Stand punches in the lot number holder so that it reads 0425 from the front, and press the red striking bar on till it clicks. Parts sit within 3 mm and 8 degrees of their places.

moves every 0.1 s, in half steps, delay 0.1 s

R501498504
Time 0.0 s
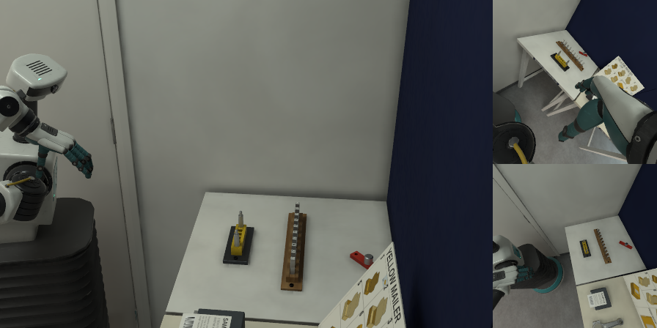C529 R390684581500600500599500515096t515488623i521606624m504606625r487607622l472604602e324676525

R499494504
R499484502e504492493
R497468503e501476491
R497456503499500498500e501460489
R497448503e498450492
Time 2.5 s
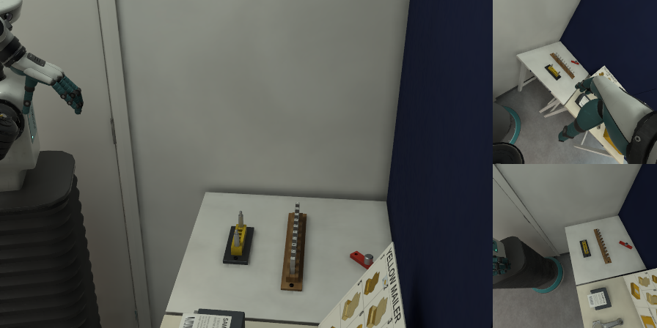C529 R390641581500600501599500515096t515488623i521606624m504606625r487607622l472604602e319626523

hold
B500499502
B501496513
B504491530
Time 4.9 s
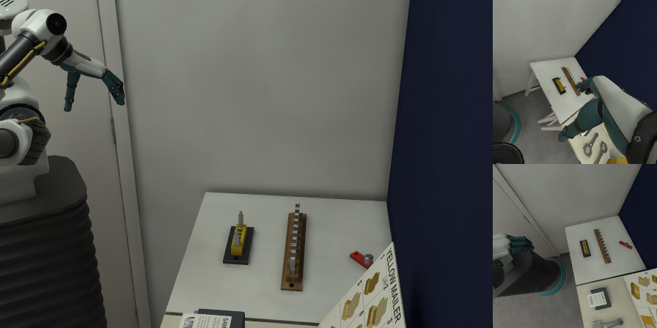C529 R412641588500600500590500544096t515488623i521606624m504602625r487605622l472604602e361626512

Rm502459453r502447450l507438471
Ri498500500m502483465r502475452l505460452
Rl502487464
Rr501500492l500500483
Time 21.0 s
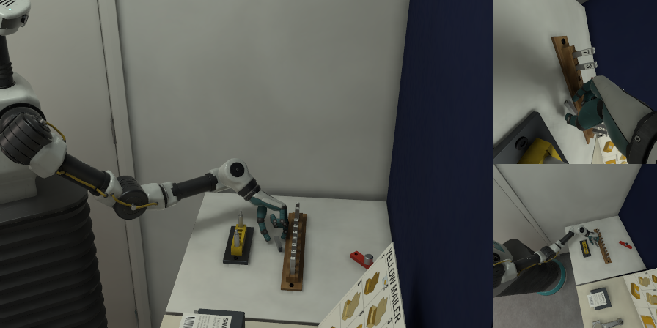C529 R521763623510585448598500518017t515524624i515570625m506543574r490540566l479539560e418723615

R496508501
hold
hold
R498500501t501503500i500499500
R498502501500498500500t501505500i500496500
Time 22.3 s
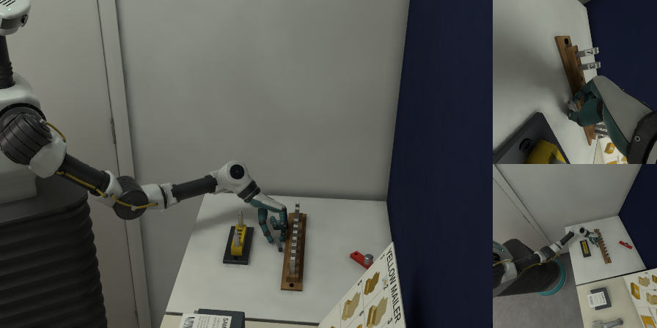C529 R521764623510585448598500519004t515533625i515562626m506543574r490540566l479539560e418723615

R496472499502504499500t500501499i500497499
R496476493506510500500t501508498i502490497m500500499r500500499l500500499
R495476485515518502500t501515495i502484494m500500497r500500497l501500497
R493476477520524502500t500502501i500498501m500500501r499500500l500501500
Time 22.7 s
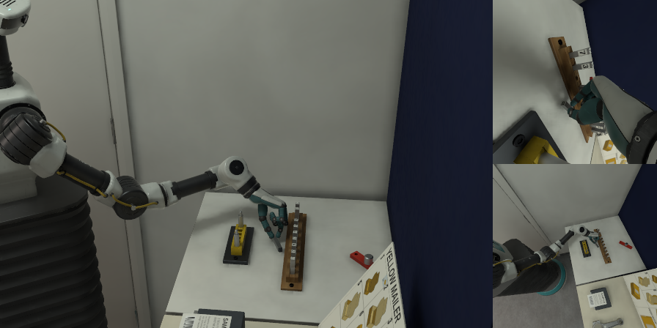C529 R520759622508586450599500515000t516540623i517553624m506543573r490540565l479539559e419723615

R492476473523530501500t500501501i500500501r500500501l500500501
R489478472525532501500t500502501i500499501
R490478474527532498500t500507498i501492498m500501500
R489480472524530497500t502515494i503485494m500500497r500500498l501500498
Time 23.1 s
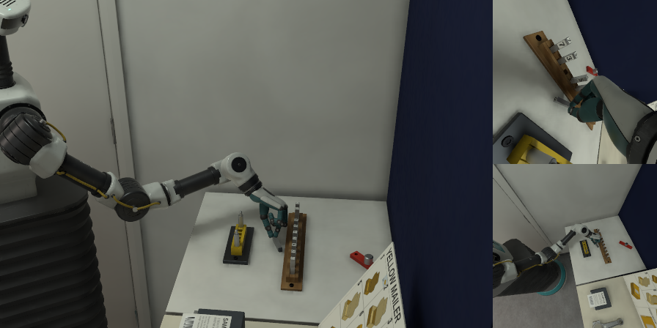C529 R519756617499594465600500495000t515540625i516553626m506543574r490540566l479539559e420723611

R489482472524530497500t502521491i504478490r500500497
R487484472526532496500m500500497l501500497
R487482472525532494500m500500497r500500497l501500497
R487484472525532492500i503480491m500500497r500500497
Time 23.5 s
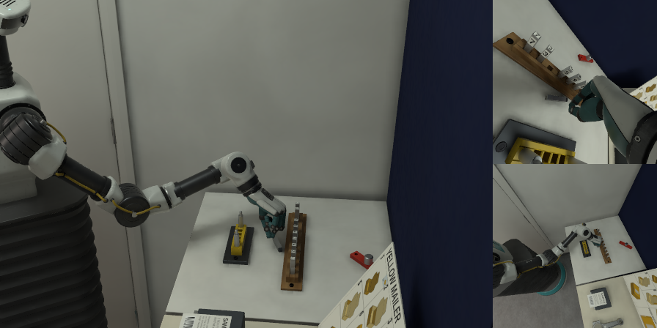C529 R517753612495598483596500473000t514542624i517551625m506543571r491540563l479539557e420725606

R487486471522532491500m500500497r500500497l500500498
R485486471522532489500m500500497r500500497l500500498
R485486471521530487500m500500497l500500498
R486488473523530487500m500500497r499501498l500501498
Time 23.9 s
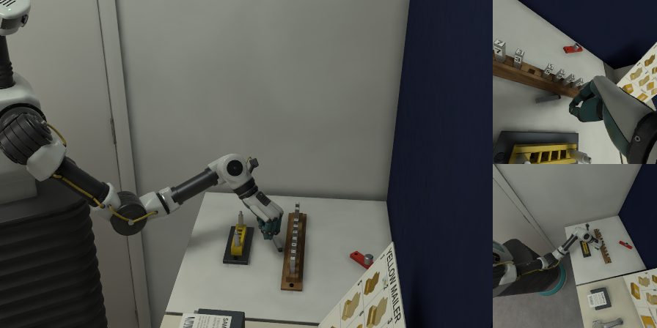C529 R515751608499600498589500455000t514542624i517551625m506543568r491540560l479539554e419728601

R484490474521532485500m500500497r499501498
R484490474521532485500m500501498l500501499
R484490474520532483500m500501498r500501499l500501499
R484492474518530482500m500501499l500501499
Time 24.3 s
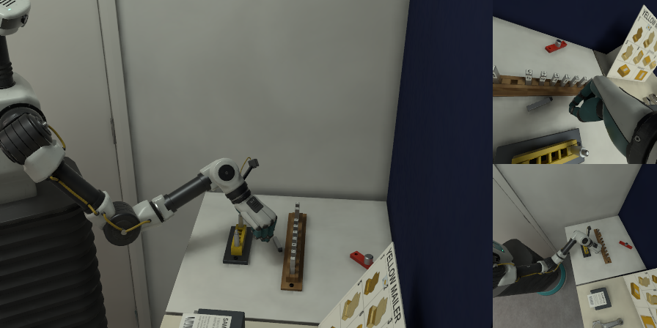C529 R513750603510599512577500437000t514542624i517551625m506544564r490540557l479540552e415731595

R482494476517530480500m500501499r500502499l500501499
R482494476517532480500l500501499
R484494476515532481500
R484494476514530479500r500501499
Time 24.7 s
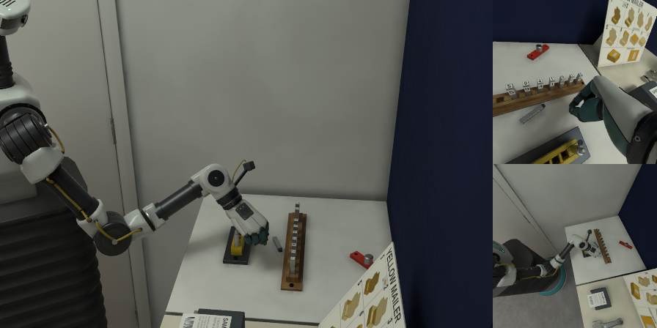C529 R511749598527594520562500421000t514542624i517551625m506545563r490542556l478541551e410735589

R483496478512530478500
R481496479512532478500
R482498481509532476500
R483498478509532476500
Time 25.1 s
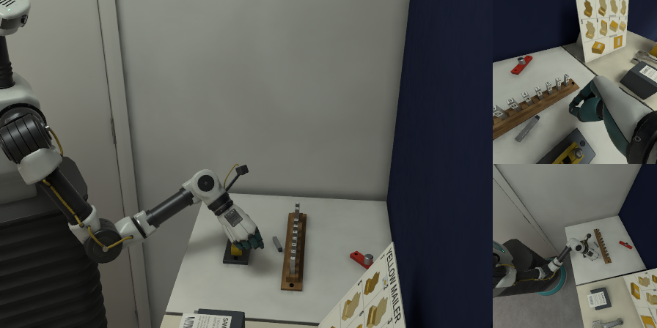C529 R508748593545587521543500410000t514542624i517551625m506545563r490543556l478542551e404739586

R483500480509530474500
R485500479507530475500
R483502480505532475500
R483502480503532474500
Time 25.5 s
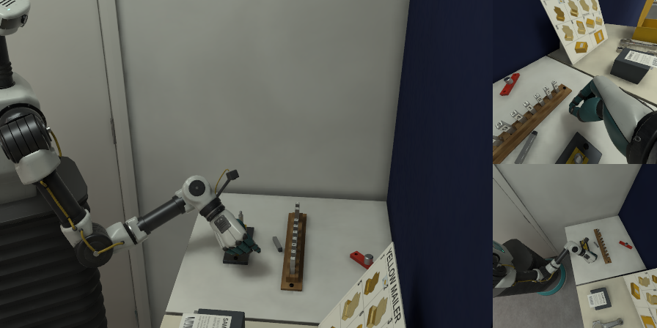C529 R506748587565575513520500402000t514542624i517551625m506545563r490543556l478542551e397741586

R484504482503532474500
R485506484501530475500
R487506483501530475500
R487508485499528475500
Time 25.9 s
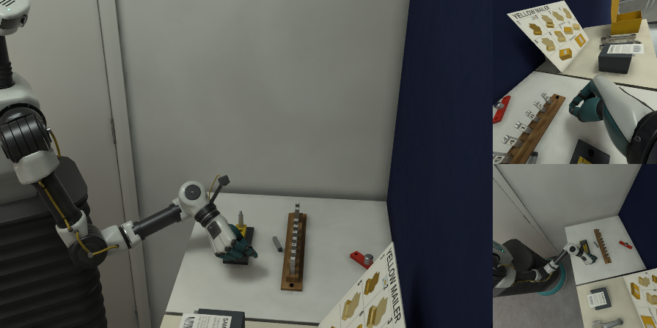C529 R504749583578562499498500400000t514542624i517551625m506545563r490543556l478542551e393743587

R490508488499522482500
R491508492498514488500
hold
R498500499499502498500
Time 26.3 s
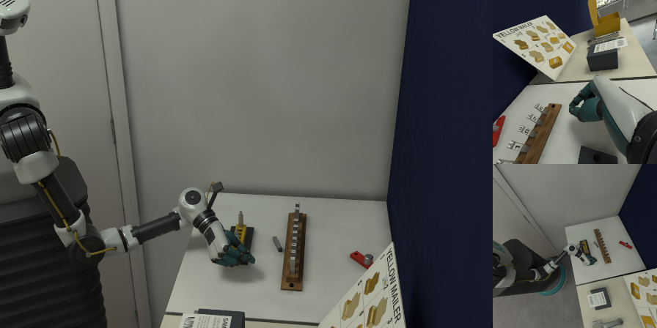C529 R502751580584553487485500401000t514542624i517551625m506545563r490543556l478542551e392743588

hold
hold
R499496502
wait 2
R499492504501496502500t503511495i502489495m500499503r500499502l500499501
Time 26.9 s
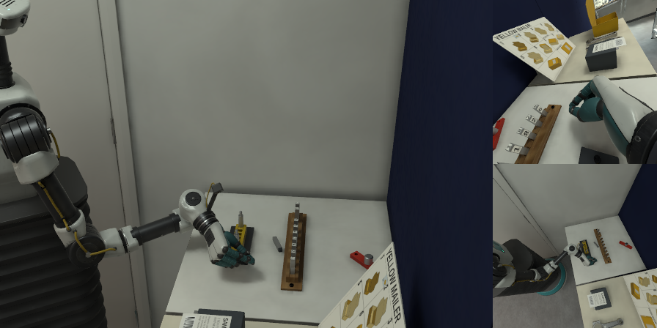C529 R502751580584553487485500401000t514542624i517551625m506545563r490543556l478542551e392743588

R502486506500492508500t502495499i500505499m500498507r500498506l501498505
R505480511502482514500t501484500i498517500m500499507r500498509l500499506
R509478516502474520500t501484501i498517501m500499508l501498507
R510482518501470523500m500500505r500500504
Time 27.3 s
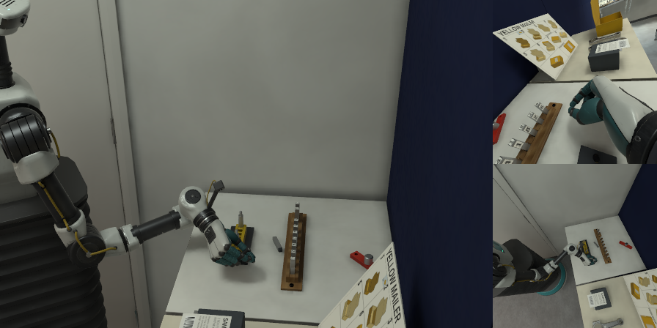C529 R503749582581558494493500400004t515533624i516560625m506544570r490541563l478540556e393743587

R510484520499468525500r500500502
R511486522497468526500i500502500m500500501l500500501
R513486521496468526500
R513488521495468525500
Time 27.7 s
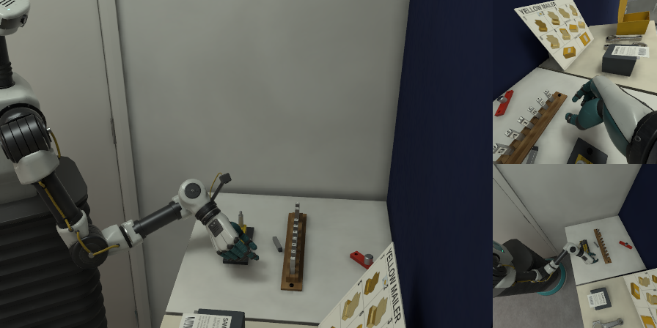C529 R505748586571570509512500401016t515525625i515568626m507543574r490540566l479539559e396742586

R513488521495468525500
R511490524493468525500
R513490523491468524500
R513492523489466524500
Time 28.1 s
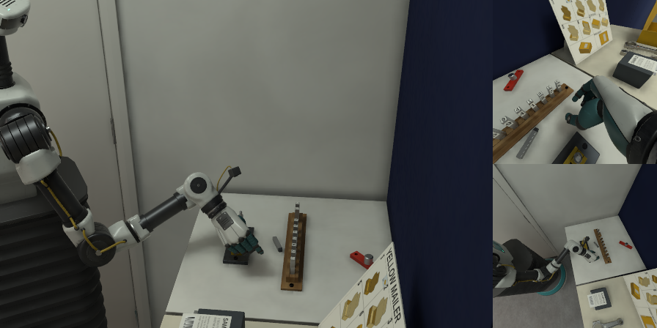C529 R507746590554582520534500406016t515525625i515569626m507543574r490540566l479539560e401740585

R514494525488466522500
R514494525488468522500
R512496526486468521500
R512494526485468519500
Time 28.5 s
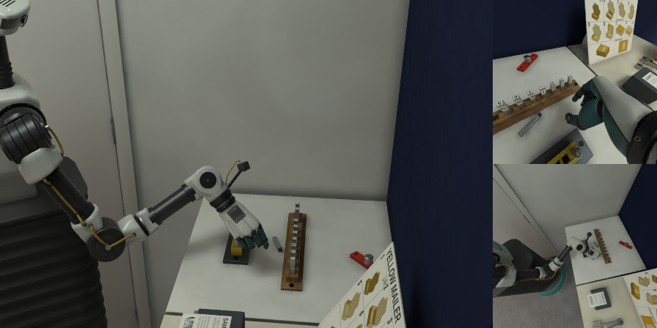C529 R510746596533592523557500417016t515525625i515569626m507543574r490540566l479539560e409736588

R513496528483468520500
R513498528483468520500
R511500528482468518500
R511500528480468517500
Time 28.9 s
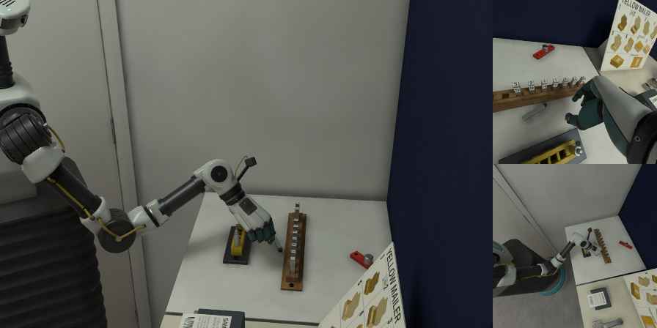C529 R512747600517597518572500430016t515525625i515569626m507543574r490540566l479539560e414733591

R511500528479466515500
R511500530479466513500
R511502528478468511500
R511504528476468511500
